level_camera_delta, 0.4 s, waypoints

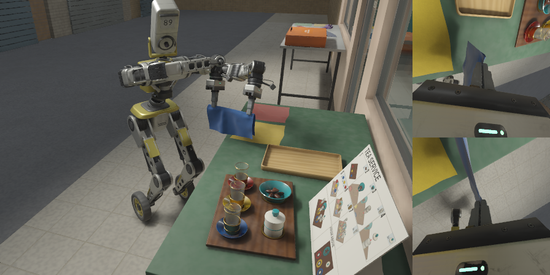R 41 578 1490, -7 96 -28, -50 -27 -82, 2. L 203 578 1395, -17 90 -39, -46 -42 -78, 2. Base. Camera 755, 0 45 89, 100 0 0

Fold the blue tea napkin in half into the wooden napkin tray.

R500500500500500500499 L500500500500500500498 B500500379
